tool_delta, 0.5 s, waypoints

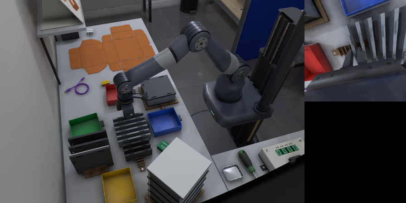R -119 925 708, 1 100 0, 29 0 -96, 16. Base. Camera 969, 0 76 66, 100 1 0

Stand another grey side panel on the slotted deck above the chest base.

R500500505501500500484
